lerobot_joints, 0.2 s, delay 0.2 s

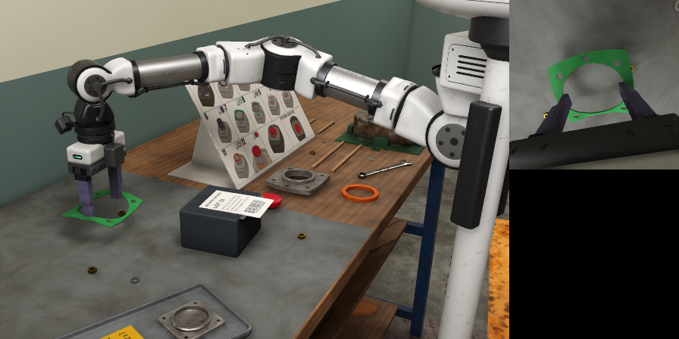R joints -15 104 -98 67 -74 88 50, 661 475 915, 0 0 -100, 52 -86 0, 76. Torso joints 578. Base. Camera -245 845 1360, 72 -58 -38, -62 -78 0
{"j1.pos": -14.9, "j2.pos": 103.8, "j3.pos": -97.9, "j4.pos": 67.1, "j5.pos": -74.3, "j6.pos": 88.1, "j7.pos": 49.7, "grip.pos": 69, "t1.pos": 577.6, "forward.pos": 0.0, "left.pos": 0.0, "turn_left.pos": 0.0}

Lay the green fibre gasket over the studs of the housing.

{"j1.pos": 2.1, "j2.pos": 109.5, "j3.pos": -92.5, "j4.pos": 84.8, "j5.pos": -70.3, "j6.pos": 89.4, "j7.pos": 52.1, "grip.pos": 71, "t1.pos": 577.6, "forward.pos": -0.1, "left.pos": -0.2, "turn_left.pos": 0.0}
